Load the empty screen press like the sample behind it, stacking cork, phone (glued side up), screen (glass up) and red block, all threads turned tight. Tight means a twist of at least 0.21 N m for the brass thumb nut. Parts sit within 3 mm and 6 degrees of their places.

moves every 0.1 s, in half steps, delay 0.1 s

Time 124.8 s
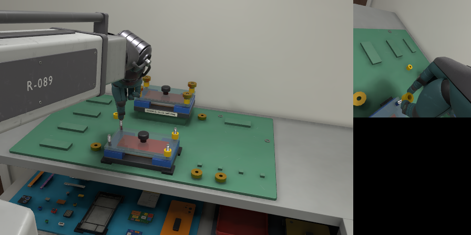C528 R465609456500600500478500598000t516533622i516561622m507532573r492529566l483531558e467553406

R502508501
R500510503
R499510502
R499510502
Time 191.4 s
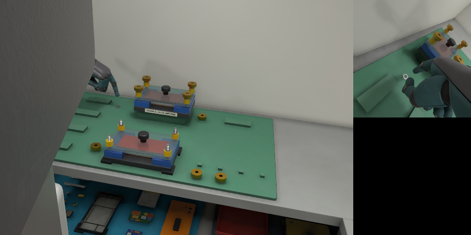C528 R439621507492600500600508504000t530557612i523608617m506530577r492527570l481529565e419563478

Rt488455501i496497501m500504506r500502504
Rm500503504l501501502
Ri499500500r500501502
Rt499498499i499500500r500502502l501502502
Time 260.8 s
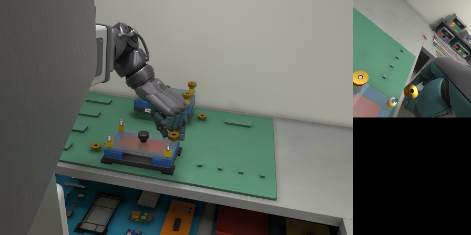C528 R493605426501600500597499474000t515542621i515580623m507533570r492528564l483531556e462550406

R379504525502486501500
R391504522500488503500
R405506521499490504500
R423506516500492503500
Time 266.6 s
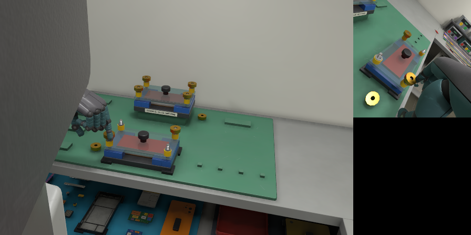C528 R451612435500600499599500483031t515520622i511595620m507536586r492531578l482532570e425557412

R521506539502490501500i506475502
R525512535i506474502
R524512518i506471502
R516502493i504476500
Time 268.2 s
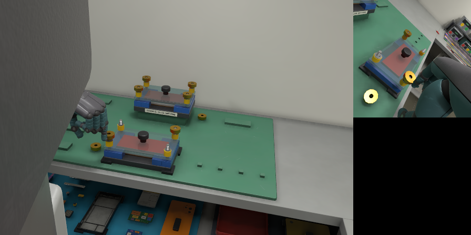C528 R450613433500600500599500485023t515520622i513580623m507536586r492531578l482532570e425557410

R513502546i502496500
R522502530i501505500
R526500512i500508501
R527498502i500512501
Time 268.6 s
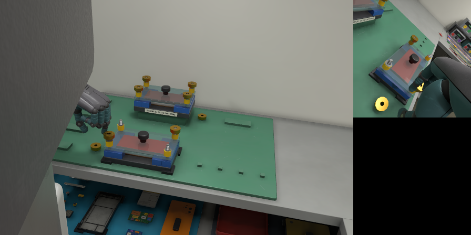C528 R452613440500600500599500487018t515520622i516569622m507536586r492531578l482532570e426557416

R526500494i499514500
R523500485i499514499
R515500479i498512499
R507500480i498507499
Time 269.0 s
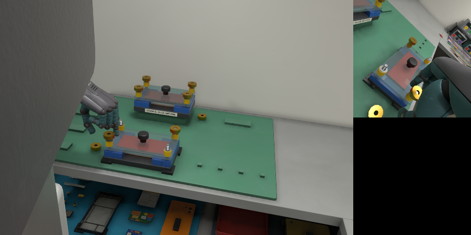C528 R457613438500600500599500487025t515520622i516583623m507536586r492531578l482532570e430557415

R502500489i500499500
Ri500494500
Ri500493500
Ri500495500
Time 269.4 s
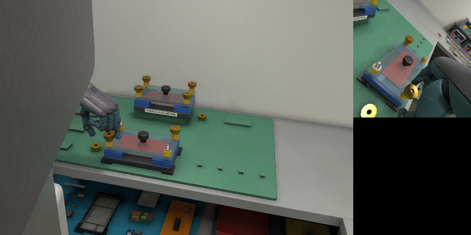C528 R457613436500600500599500487024t515520622i515582623m507536586r492531578l482532570e431557412

R502500501i500496500
Ri500496500
Ri500495500
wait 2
Ri501495500
Ri501494500
hold
R498500499
R497500492i500493500
R492500485
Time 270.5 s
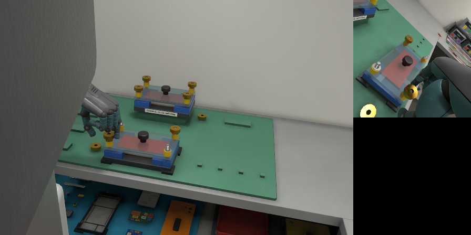C528 R457613436500600500599500487023t515520622i516580623m507536586r492531578l482532570e431557411

R485500484
R479500487i500492500
R474500496
R472500505
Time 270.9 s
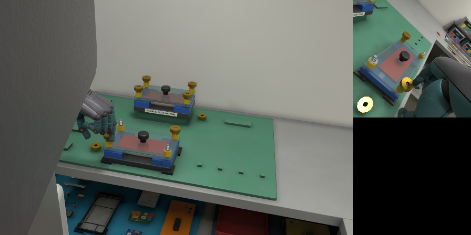C528 R455613433500600500599500487023t515520622i515580623m507536586r492531578l482532570e429556408

R476502516i501491500
R483502525i502491500
R494502532
R505502534i502499500
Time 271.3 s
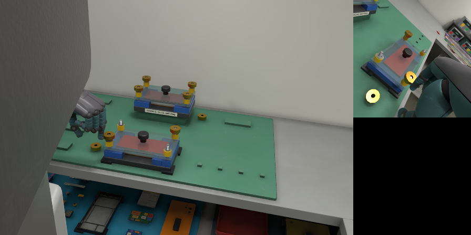C528 R449613435500600500599500486019t515520622i515571623m507536586r492531578l482532570e425557410

R513500527i501503501
R520500520i500506500
R524500512500500500500i499509500
R527500502i499512500
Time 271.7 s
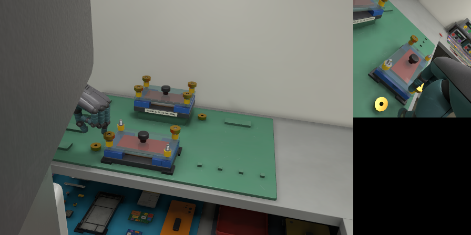C528 R452613440500600500599500487017t515520622i516568623m507536586r492531578l482532570e426557416

R528500492i499513500
R521500484i498513499
R512500476i498510499
R504500474i498505499
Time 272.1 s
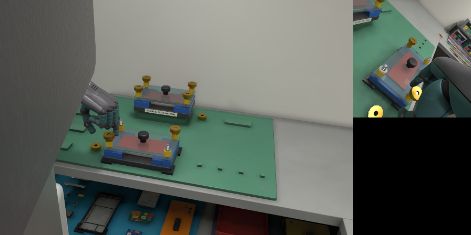C528 R457613438500600500599500487024t515520622i516581623m507536586r492531578l482532570e430557415

R498500477i500498500
R493502484i500494500
R488502487i501493500
R481502489i500493500
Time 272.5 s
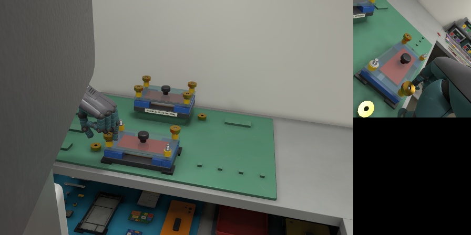C528 R456613434500600500599500487024t515520622i515582623m507536586r492531578l482532570e430557410

R477500496i500492500
R475500505i501491500
R479502516i502490501
R483502525i502490501
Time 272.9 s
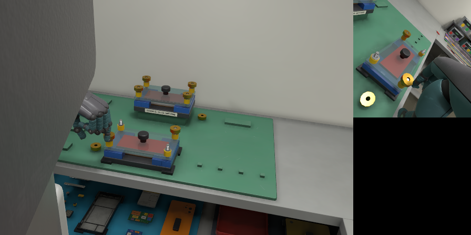C528 R451613432500600500599500486023t515520622i514579623m507536586r492531578l482532570e427557409

R493502533i502492500
R504502538
R515500529i501501500
R518500518i500504500
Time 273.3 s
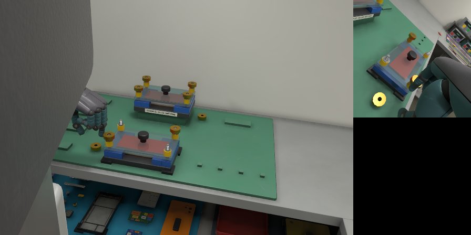C528 R450613438500600500599500487018t515520622i516570623m507536586r492531578l482532570e425557414

R522500511i500506500
R526500504i499509500
R526500494i499511501
R524500484i498513501
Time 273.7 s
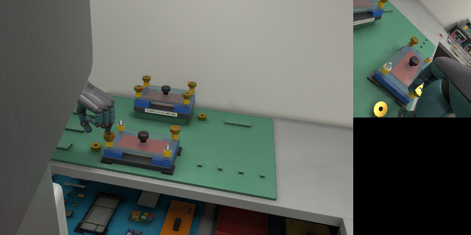C528 R455613440500600500599500487017t515520622i517568622m507536586r492531578l482532570e428557416

R515500476i497512500
R505500473
R497500476i497502499
R491502479i499498500
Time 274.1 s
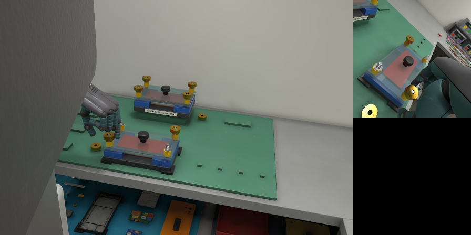C528 R457613436500600500599500487024t515520622i514582623m507536586r492531578l482532570e431557412

R487502484i501495500
R482500490i501494500
R477500499i501493500
R475502505i501493500
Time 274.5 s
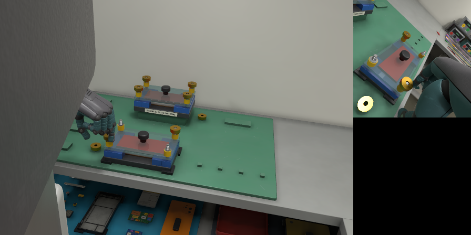C528 R454613432500600500599500487024t515520622i514581622m507536586r492531578l482532570e429557408

R479502516i502491501
R483502525i502490501
R493502533
R504502538i502494500
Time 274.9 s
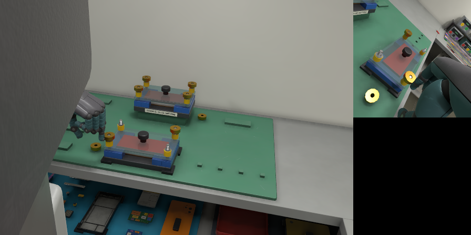C528 R449613434500600500599500486020t515520622i514572623m507536586r492531578l482532570e425557410

R515502529i501500500
R520500520i500504500
R525498511
R527498502i499509500
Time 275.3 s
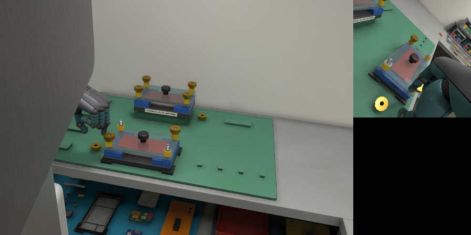C528 R452614440500600500599500487017t515520622i516567623m507536586r492531578l482532570e426557416

R526500494i499511500
R523500485i498514500
R515500476i497515499
R508500472i497514499
